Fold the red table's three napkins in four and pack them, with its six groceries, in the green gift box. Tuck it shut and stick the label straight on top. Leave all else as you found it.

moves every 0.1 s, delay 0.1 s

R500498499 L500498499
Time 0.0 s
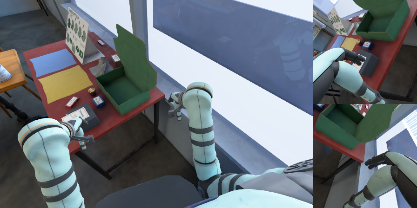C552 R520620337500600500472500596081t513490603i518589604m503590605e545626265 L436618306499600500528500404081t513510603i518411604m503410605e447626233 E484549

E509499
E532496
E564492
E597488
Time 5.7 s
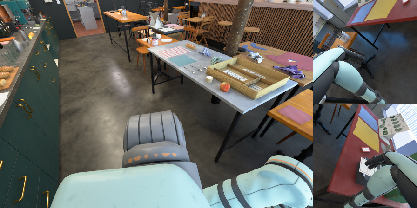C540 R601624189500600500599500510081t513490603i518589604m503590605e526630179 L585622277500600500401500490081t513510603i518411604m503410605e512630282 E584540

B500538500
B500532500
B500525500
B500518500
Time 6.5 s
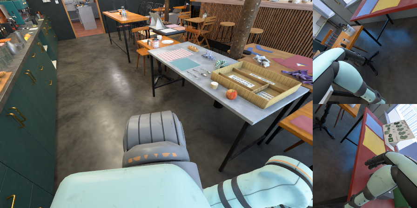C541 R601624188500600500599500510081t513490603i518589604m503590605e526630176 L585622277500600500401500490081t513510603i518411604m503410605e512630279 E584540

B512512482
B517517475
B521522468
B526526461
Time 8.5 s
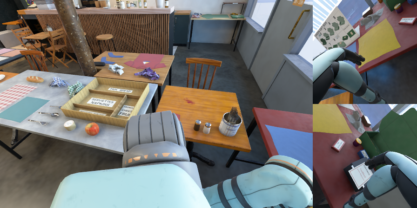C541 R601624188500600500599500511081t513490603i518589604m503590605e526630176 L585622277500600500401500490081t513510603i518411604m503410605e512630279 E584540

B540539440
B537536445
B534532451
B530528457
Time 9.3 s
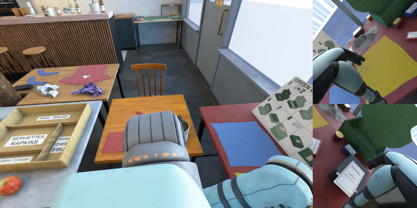C540 R601624188500600500599500511081t513490603i518589604m503590605e525630176 L585622277499600500401499490081t513510603i518411604m503410605e511630279 E584540

B506506491
hold
hold
hold
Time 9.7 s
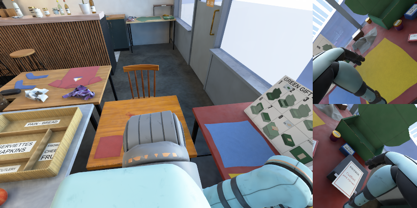C541 R601624188500600500599500511081t513490603i518589604m503590605e525630176 L585622277500600500401500490081t513510603i518411604m503410605e512630279 E584540

hold
hold
hold
E487500
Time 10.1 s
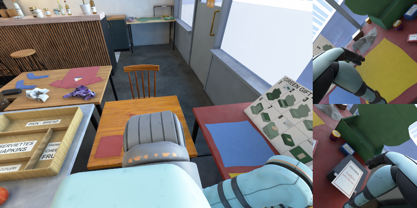C540 R601624189500600500599500510081t513490603i518589604m503590605e526630177 L585622278500600501401500490081t513510603i518411604m503410605e512630280 E584540

E463501
E431502
E399503
E373503
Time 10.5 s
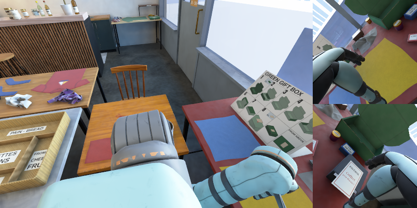C541 R605624203500600500597500523081t513490603i518589604m503590605e532630181 L578622288500600501403500477081t513510603i518411604m503410605e505630281 E576540

E356504
E348504
E351504
E365503
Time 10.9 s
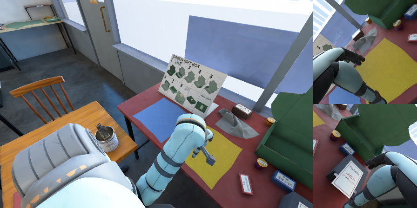C543 R602624266500600500568500574081t513490603i518589604m503590605e553629207 L531621322499600500432500427081t513510603i518411604m503410605e475629275 E543541

E388503
E419502
E453501
hold
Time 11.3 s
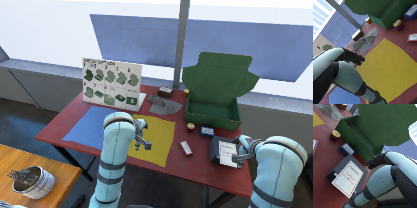C544 R569623313500600500521500598081t513490603i518589604m503590605e557629238 L480620325499600500478500402081t513510603i518411604m503410605e455629257 E512542

hold
hold
hold
hold
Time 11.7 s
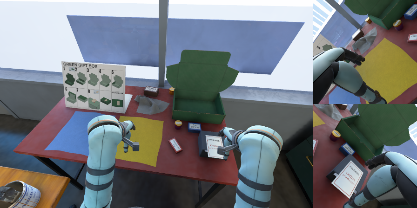C544 R563623318500600500514500599081t513490603i518589604m503590605e556629242 L473620324499600500486500401081t513510603i518411604m503410605e453629253 E508542

hold
E500504
E500522
E500550
E500575
E500584
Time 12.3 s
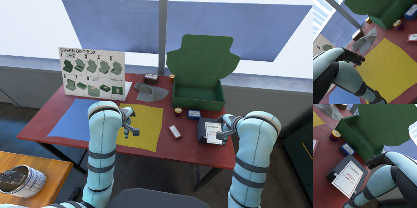C551 R563621319500600500514500599081t513490603i518589604m503590605e556626243 L473618325499600500486500401081t513510603i518411604m503410605e453626255 E508549

E500571
hold
hold
hold
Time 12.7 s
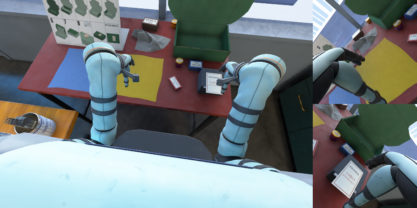C568 R563616323500600500514500599081t513490603i518589604m503590605e556621247 L473613329499600500486500401081t513510603i518411604m503410605e453621259 E508565

hold
hold
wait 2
B501502500
B506510500
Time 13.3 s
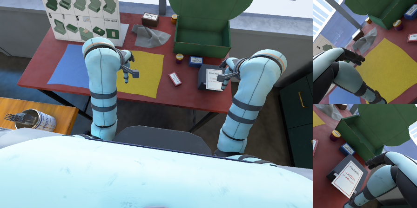C568 R563615323500600500514500599081t513490603i518589604m503590605e556621248 L473613329499600500486500401081t513510603i518411604m503410605e453621259 E508566

B513522499
B519534499
B524543498
B527549498
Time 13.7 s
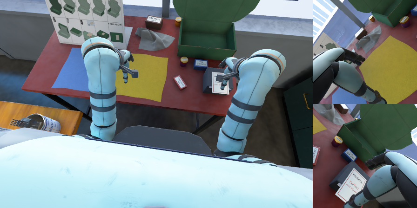C568 R561615324499600500514500599081t513490603i518589604m503590605e555621248 L471612330499600500486500401081t513510603i518411604m503410605e452621259 E508566

B528550498
B527547499
B523541499
B517531499
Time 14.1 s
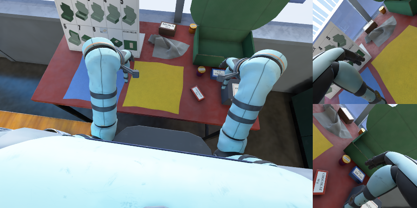C568 R563615323500600499514500599081t513490603i518589604m503590605e559621245 L473613329500600500486499401081t513510603i518411604m503410605e456621256 E508566

B510519499
hold
hold
hold
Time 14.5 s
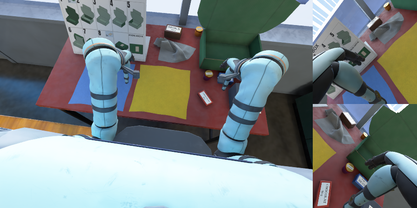C568 R564615322500600500514500599081t513490603i518589604m503590605e558621246 L474613328500600500486500401081t513510603i518411604m503410605e455621258 E508566

hold
hold
hold
hold
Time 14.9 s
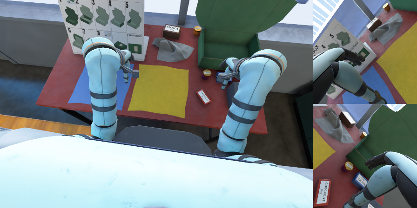C568 R563615323500600500514500599081t513490603i518589604m503590605e556621248 L473613329499600500486500401081t513510603i518411604m503410605e453621259 E508566

hold
hold
hold
E498497
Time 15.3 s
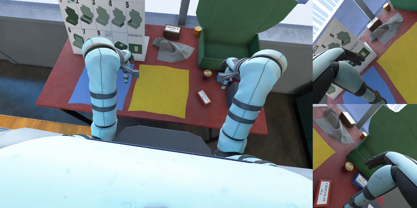C568 R563615323500600500514500599081t513490603i518589604m503590605e556621248 L473613329499600500486500401081t513510603i518411604m503410605e453621259 E508566

E488479
E475457
E468443
E472452
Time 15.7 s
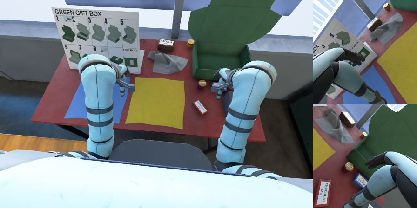C562 R557617325500600500508500600081t513490603i518589604m503590605e555623249 L467614326499600500492500400081t513510603i518411604m503410605e451623254 E504560

hold
hold
hold
hold
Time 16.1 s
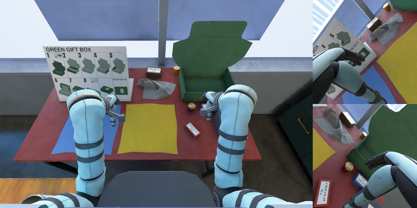C555 R550619328500600500500500600081t513490603i518589604m503590605e553625252 L460617321499600500500500400081t513510603i518411604m503410605e450625249 E500552

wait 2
R499499498 Lm500501500
R494501495500498500500t500506501i500494501m500494500e508501496 L500501496500502500500t500494501i500506501m500506500
R488503491500496500500t500511501i500489501m500488500e516503492 L500505493500504500500t500489501i500511501m500512500e483503493
R481507486500493500500t500511501i500488501m500488500e524503488 L500509490500506500500t500489501i500512501m500512500e469504490
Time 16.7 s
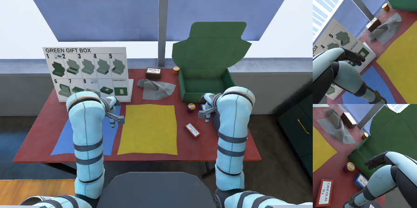C554 R548620326500600500498500600081t513492604i518586605m503587605e555625251 L460618320499600500498500400081t513508604i518414605m503414605e449626248 E500552

R476510482500491500500t500512500i500489500m500488500e530502486 L499513488500508500500t500488500i500512500m500512500e461503487
R476512482500491500500t500511500i500489500m500488500e535500488 L499515487500510499500t500488500i500511500m500512500e456501486
R477515483500491501500t500512500i500489500m500488500e535498491 L499516488500510499500t500488500i500511500m500512500e456498486
R478517483500490501500t500507500i500493500m500492500e526498490 L500518489500509500500t500497500i500503500m500505500e463497485
